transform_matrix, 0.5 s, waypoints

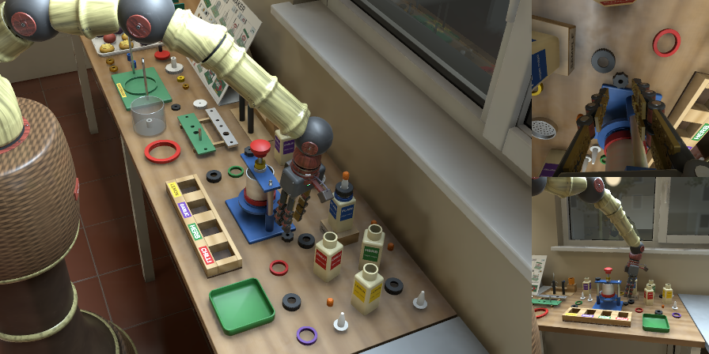R 727 -161 931, -11 15 -98, -85 -53 1, 35. Base. Camera 516 -1274 2001, 10 76 -64, 99 -12 1
matrix: 0.517 -0.849 -0.109 0.727 -0.835 -0.528 0.155 -0.161 -0.189 0.011 -0.982 0.931; gripper: 0.035
base: 0.000 0.000 0.000

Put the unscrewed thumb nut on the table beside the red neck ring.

matrix: 0.520 -0.848 -0.101 0.727 -0.834 -0.529 0.154 -0.160 -0.185 0.004 -0.983 0.882
